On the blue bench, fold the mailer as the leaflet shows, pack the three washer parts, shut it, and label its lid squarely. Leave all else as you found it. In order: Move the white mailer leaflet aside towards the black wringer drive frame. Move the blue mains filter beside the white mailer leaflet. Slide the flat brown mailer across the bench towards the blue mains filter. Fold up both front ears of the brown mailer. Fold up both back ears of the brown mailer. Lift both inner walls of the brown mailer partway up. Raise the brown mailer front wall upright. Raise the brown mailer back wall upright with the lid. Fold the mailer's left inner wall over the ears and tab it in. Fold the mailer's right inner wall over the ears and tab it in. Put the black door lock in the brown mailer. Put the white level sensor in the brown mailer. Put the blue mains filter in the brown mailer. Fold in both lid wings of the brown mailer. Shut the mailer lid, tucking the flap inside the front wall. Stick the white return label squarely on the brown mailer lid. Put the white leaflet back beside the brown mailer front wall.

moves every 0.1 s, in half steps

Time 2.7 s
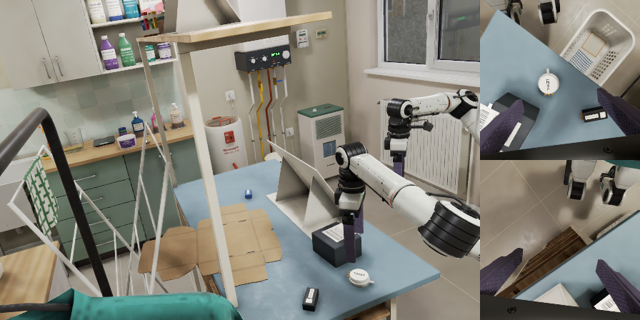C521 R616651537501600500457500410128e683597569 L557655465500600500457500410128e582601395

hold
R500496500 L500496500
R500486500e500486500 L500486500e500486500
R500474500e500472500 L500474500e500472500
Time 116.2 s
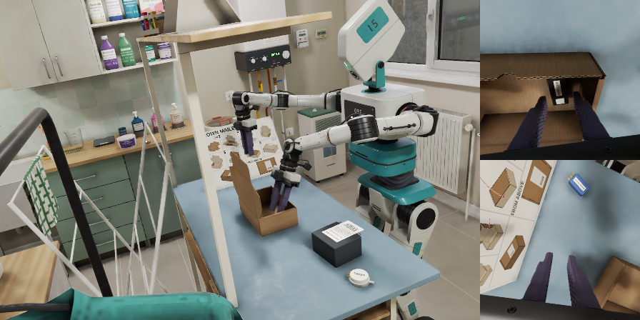C521 R489648656500600500556500417026e537602709 L508676567462590480546500411045e585592530

L521388467500502498500e541442466
L532398449500506496500e554450454
L541412430502512496500e567464439
L548428418502516494540e577478432
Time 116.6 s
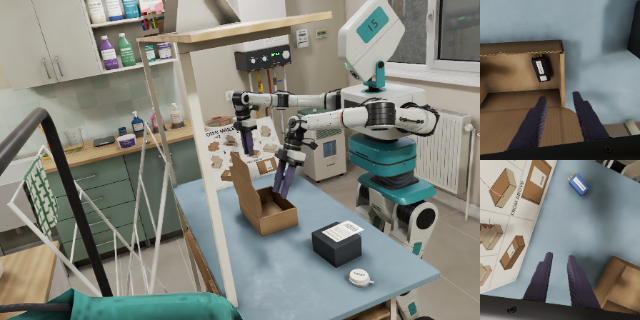C521 R489648656501600500556500417026e537602709 L515653556462591482542500409045e597581520

L556452405500518492540e583494430
L559472397500520490540e585506434
L561488395502522490540e587518438
L563498393502524490540e586526446
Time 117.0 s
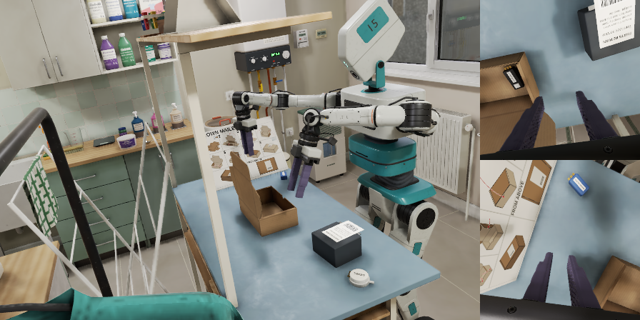C521 R489648656500600500556500417026e537602709 L528646534466593489527498404068e616582505

L563502393499524488522e580528456
L561502393499524488500e575528467
L561504393500524490500e569530473
L561512395500524490500e561528479
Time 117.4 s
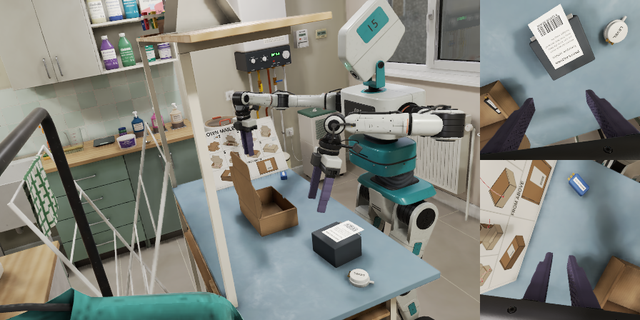C521 R489648656501600500556500417026e537602709 L542646510472596496508498400090e634589496

L560532399500524490500e551530484
L556552405500524490500e542530488
L550570414500522490500
L544580420500520492500
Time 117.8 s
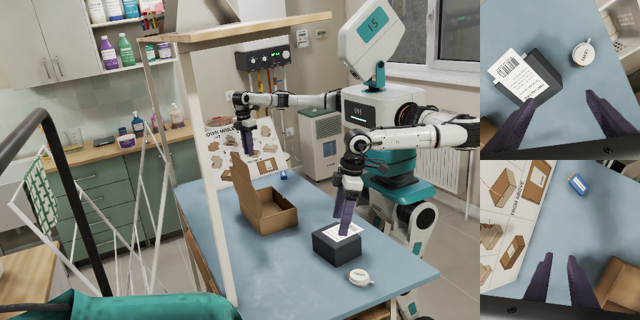C521 R489648656500600500556500417026e537602709 L554657489478598501490499401090e644596493

L543586424500518492500
L539582430500514494500
L532568445
L522548461498502500500
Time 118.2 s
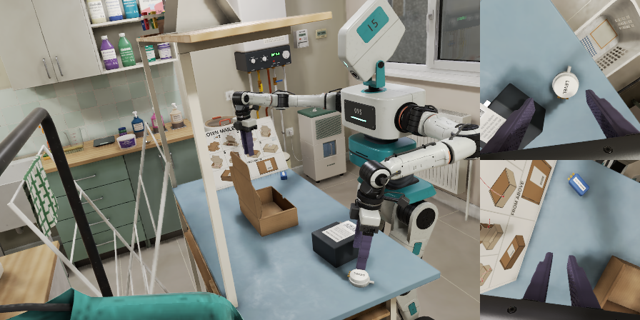C521 R489648655500600500556500417026e537602709 L563674474483598504480501402090e646602492

R500500500 L513524479
L504508494
hold
hold
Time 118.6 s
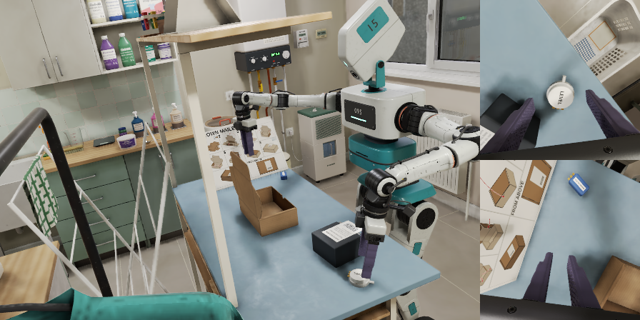C521 R489648656500600500556500417026e537602709 L564678472483598503480500402090e647603492

hold
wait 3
L498498500
hold
hold
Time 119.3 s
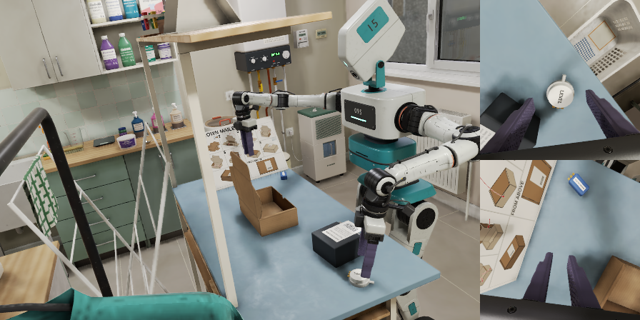C521 R489648655500600500556500417026e537602709 L564677472483598503480500402090e647603492

hold
L490526502
L480550503e472504501
L482556503e472506501
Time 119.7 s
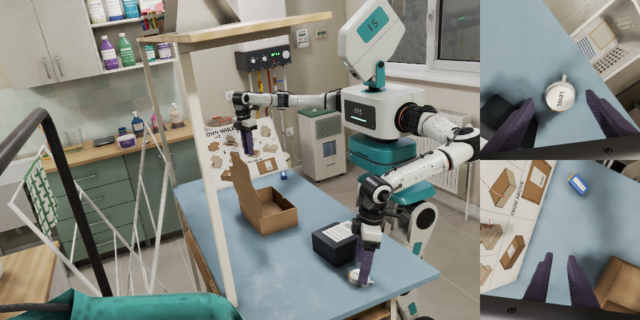C521 R489648655500600500556500417026e537602709 L561685472483598503480500402090e644603492

L486546501500500500460e478510501
L494532500500500500460e490506502
L496514500500500502460
L498504500500500500468
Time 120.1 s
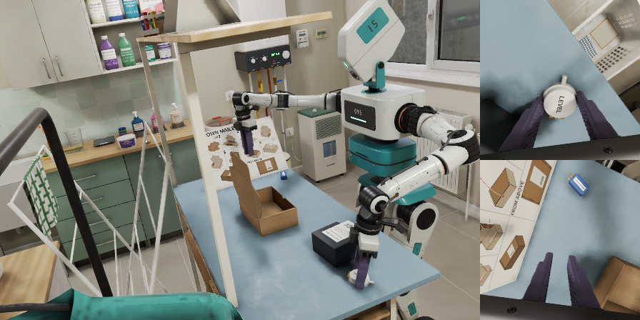C521 R489648655500600500556500417026e537602709 L560690472483598504480500402057e641605493

L500500500
hold
hold
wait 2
L500472500
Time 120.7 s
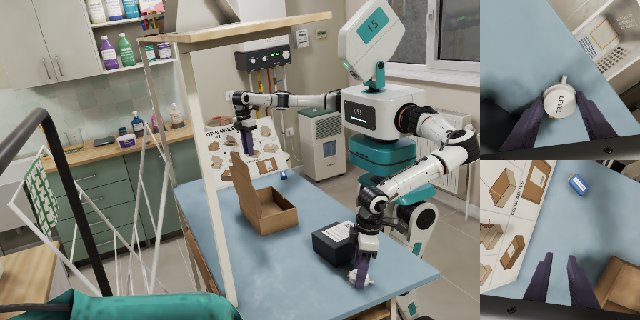C521 R489648655500600500556500417026e537602709 L560690472483599503480500402057e640605493

L500440502
L502410508500498500500
L507396520500494500500
L514408553500490500500
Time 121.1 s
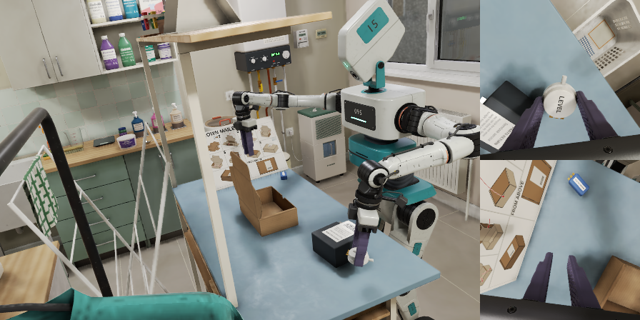C521 R489648655500600500556500417026e537602709 L561670476482598502483499401057e645601493

L524432589500486500500
L527458611500482500500e536492500
L519478621502480498500e520490501
L496490624504478498500e486486501
